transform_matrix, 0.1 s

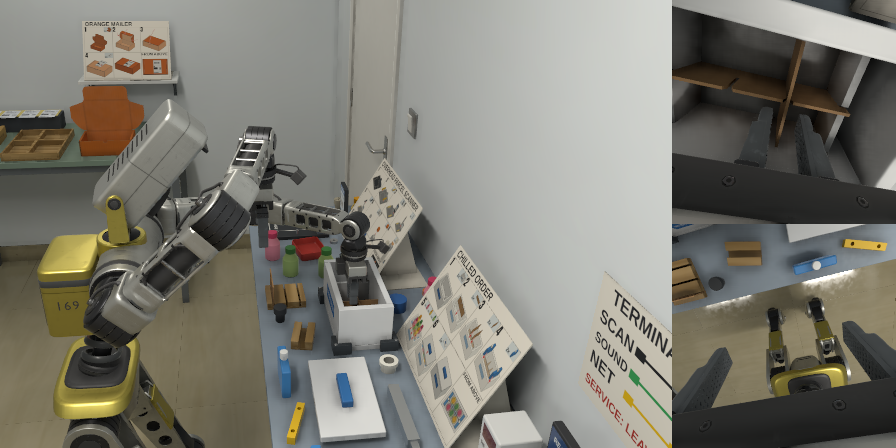R 341 11 371, 0 0 -100, 0 -100 0, 110. L 581 133 101, 1 0 -100, 0 -100 0, 24. Base. Camera 280 -1299 1019, 16 89 -44, 99 -16 3
right matrix: 1.000 -0.001 -0.001 0.341 -0.001 -1.000 0.000 0.011 -0.001 0.000 -1.000 0.371; gripper: 0.110
left matrix: 1.000 0.000 0.005 0.581 0.000 -1.000 0.004 0.133 0.005 -0.004 -1.000 0.101; gripper: 0.024
base: 0.000 0.000 0.000

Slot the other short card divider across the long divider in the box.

right matrix: 1.000 -0.001 -0.001 0.341 -0.001 -1.000 0.001 0.011 -0.001 -0.001 -1.000 0.371
left matrix: 0.999 -0.039 0.005 0.578 -0.039 -0.999 0.004 0.135 0.005 -0.004 -1.000 0.150
